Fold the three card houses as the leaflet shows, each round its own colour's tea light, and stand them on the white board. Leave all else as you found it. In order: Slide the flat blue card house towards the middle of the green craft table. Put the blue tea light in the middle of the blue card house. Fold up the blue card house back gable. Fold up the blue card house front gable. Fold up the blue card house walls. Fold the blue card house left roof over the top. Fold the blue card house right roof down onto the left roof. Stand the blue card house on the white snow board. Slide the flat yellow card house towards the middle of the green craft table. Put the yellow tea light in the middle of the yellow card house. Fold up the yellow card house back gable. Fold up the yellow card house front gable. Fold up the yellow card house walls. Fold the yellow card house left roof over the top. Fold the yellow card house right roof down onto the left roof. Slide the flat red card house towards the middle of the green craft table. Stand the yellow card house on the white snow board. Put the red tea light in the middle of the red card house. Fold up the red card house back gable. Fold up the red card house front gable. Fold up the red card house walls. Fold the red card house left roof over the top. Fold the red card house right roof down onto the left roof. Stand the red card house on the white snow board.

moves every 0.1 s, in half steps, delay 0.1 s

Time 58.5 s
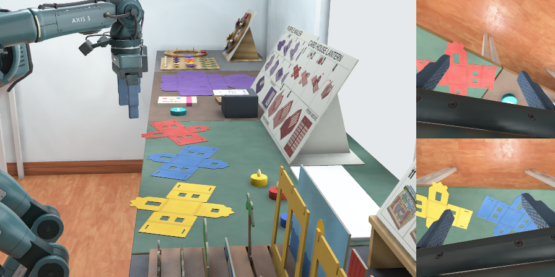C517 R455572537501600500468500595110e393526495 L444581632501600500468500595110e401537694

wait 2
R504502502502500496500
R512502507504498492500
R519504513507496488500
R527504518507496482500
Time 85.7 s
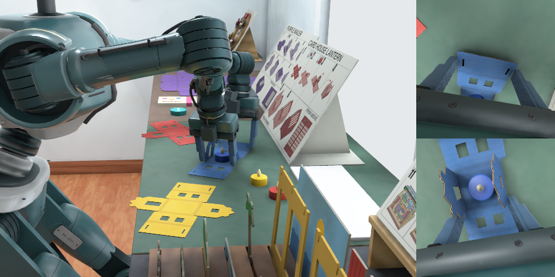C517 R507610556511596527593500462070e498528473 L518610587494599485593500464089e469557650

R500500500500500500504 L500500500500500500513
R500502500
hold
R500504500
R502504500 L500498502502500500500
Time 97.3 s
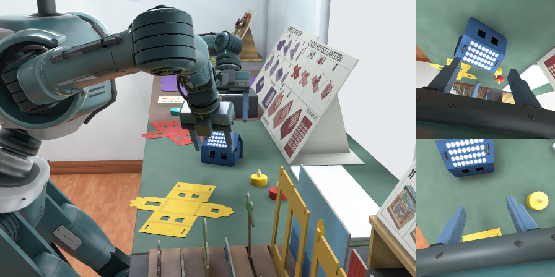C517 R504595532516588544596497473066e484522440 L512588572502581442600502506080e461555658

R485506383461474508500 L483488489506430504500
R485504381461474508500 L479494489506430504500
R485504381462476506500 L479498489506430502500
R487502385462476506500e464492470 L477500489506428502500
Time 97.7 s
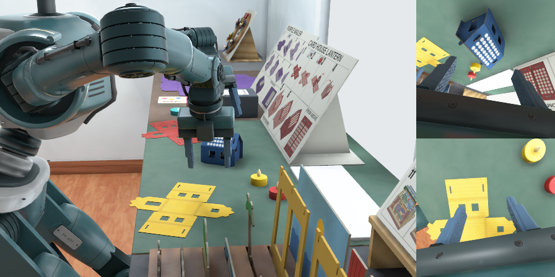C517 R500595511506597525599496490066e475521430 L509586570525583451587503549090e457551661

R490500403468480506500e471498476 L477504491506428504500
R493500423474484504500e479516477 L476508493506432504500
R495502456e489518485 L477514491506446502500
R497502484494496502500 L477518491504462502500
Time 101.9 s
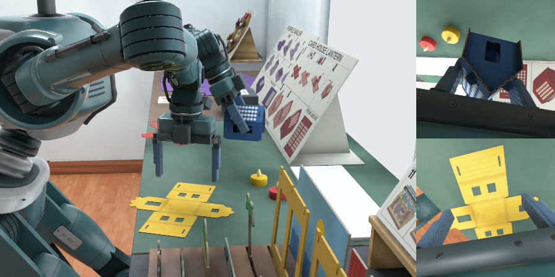C517 R489600506500600500597500475110e480519437 L523586549548587489522500597064e486547627

L594502466500480498500
L598502470498480498500
L598502472498480498500
L596506474500480498500
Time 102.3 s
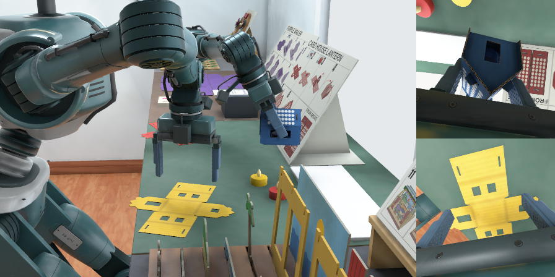C517 R489600506500600500597500475110e480518437 L543586540549587497507500600064e491546611

L590522473500484498500
L580544477500490498500e499512420
L555568487500494498500e497522442
L530578494
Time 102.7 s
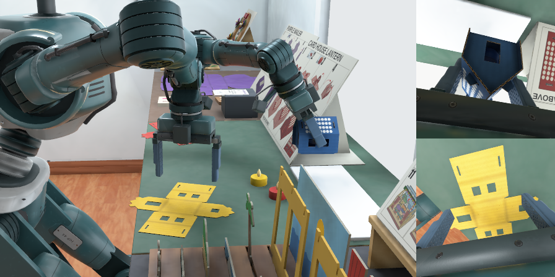C517 R489600506500600500597500475110e480518437 L564591533549587503493500600064e492548592

L512570499
L504550500
L500526502
L500510502
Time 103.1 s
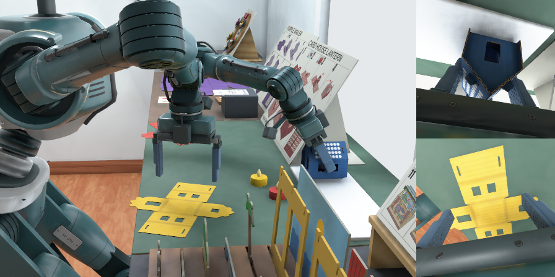C517 R489600506500600500597500475110e480519437 L568604532550587504492500600064e491554587

hold
hold
L500504500500500500514
hold
hold
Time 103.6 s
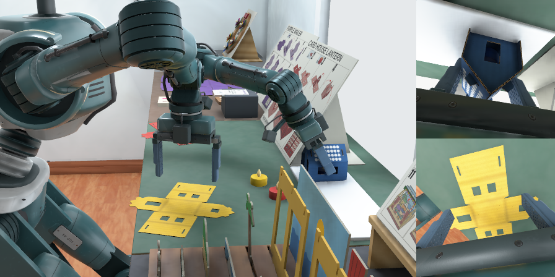C517 R489600506500600500597500475110e480519437 L568605532550586504492500600065e491554588

hold
R500518500 L494486502500500500512
R500548500500502500500 L484464499
R498564500 L470440498
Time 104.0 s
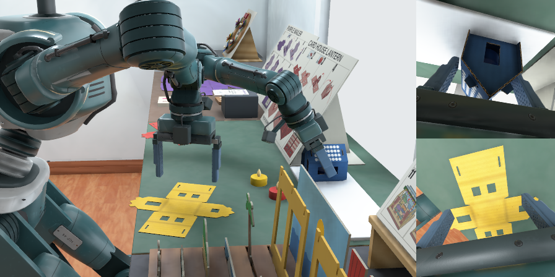C517 R489601506500600500597500475110e481519437 L568605532550586504492500600083e492554588

R498558500500502500500 L458424496
R498536500500502498477 L448438505500500500476e504466540
R500514500 L437472518
R502510498 L426500534504512506500
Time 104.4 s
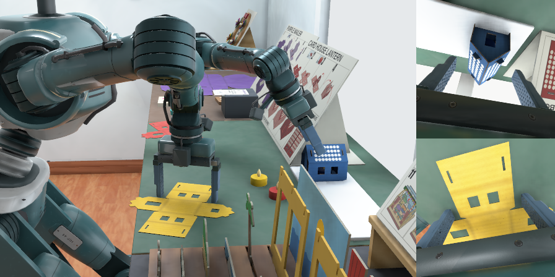C517 R488612506500600500596500473106e484525439 L559591532551586504493500600090e492548595

L414512539509532513500
L407512541511548515500
L405512542513554517500e483498581
L409512549515554519500
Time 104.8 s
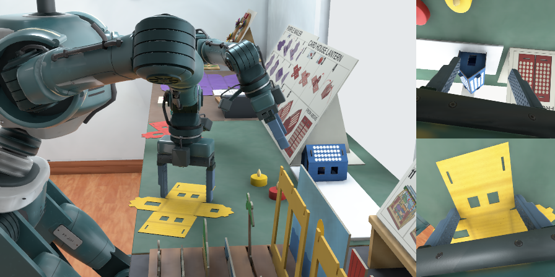C517 R488612506500600500596500473089e484525439 L541591540546589498513495599074e491549612

L412510557515556519500
L420510565513556519500
L426510572513556519500
L429510576515556517500
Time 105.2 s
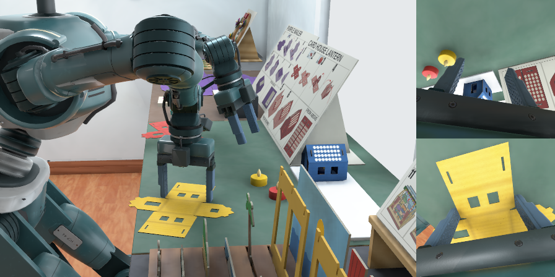C517 R488612506500600500596500473089e484525439 L522593552533594492552489585066e485548629

L431508580515556517500
L433508582513554519500e448488573
L435508584513554519500e444490569
L435506584515556517500
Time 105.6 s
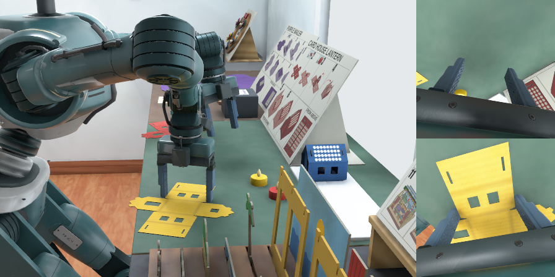C517 R488612506500600500596500473089e484525439 L509594567520598491579489560066e475547645

L435506582515556517500
L444506573513550515500
L452504561509540513500
L469504542507526510500
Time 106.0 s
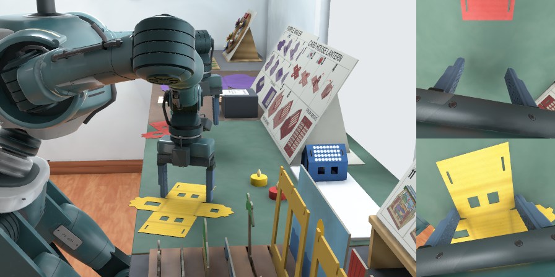C517 R488612506500600500596500473089e484525439 L494596586505600497598496519066e463546657

L487502519504512506500
hold
hold
hold
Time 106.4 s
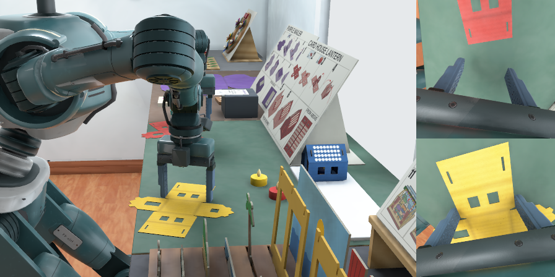C517 R488612506500600500596500473089e484525439 L490596592500600500600500507066e459546660

hold
hold
hold
L502502498
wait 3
R502484500
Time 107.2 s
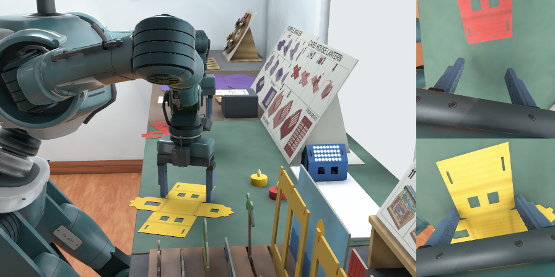C517 R488612506500600500596500473089e484525439 L490596591500600500600500507066e459547660

R502458504
R505436524500496500500e495460514
R507434549500490500500
R514456575500484500500
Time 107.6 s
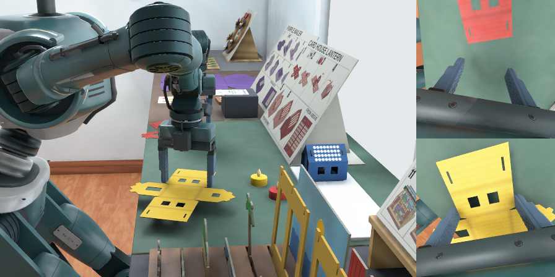C517 R489603509500600500597500475089e483520440 L490596591500600500600500507066e459547660

R517482591500478500500
R516498599500476500500
R514502599500476500500e536502598
R514506599502476500500e528506596
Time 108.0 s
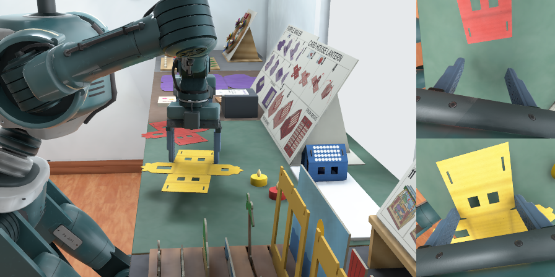C517 R493599528500600499600500491089e491517457 L490596591500600500600500507066e459546660

R515516593502478500500
R512540571502482500500
R507560545502488500500
R503562520 L500500500
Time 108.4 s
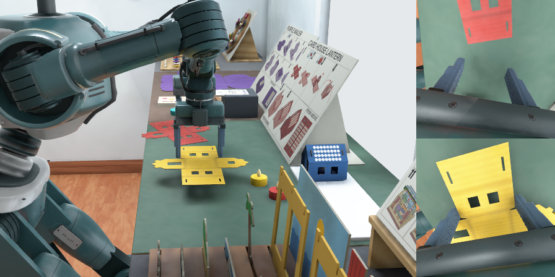C517 R495605546499600500600501506089e496521476 L490596592500600500600500507066e459546660

R502546506500498498500
R500526500
hold
hold
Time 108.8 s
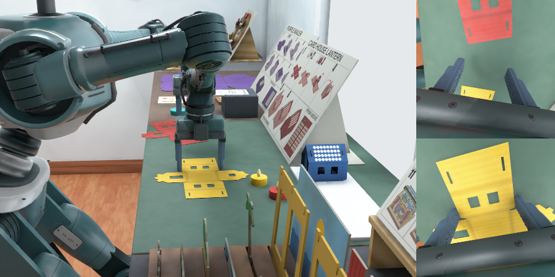C517 R496612547500600500600500508089e498526480 L490596591500600500600500507066e459546660

R500506500500500500511
hold
hold
hold
R502504498
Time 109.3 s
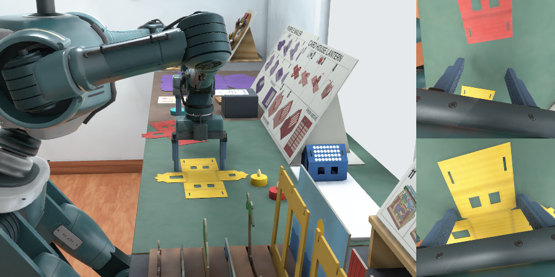C517 R495612548500600500600500508100e498527480 L490596591500600500600500507066e459546660

R502492498
R502476498500502500462 L502500496498500500540
R508452494 L506502470490500499540
R519438487 L510506440478500499540
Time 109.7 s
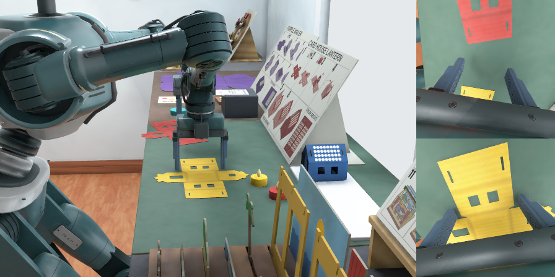C517 R496610547500600500600500507099e498525480 L490596591500600499600500507070e459547660

R544450471 L513508417462500496500
R567470456 L514508407448500495500e496524502
R579488447 L516512407442500495500
R583500445e496510460 L513520415444500495500
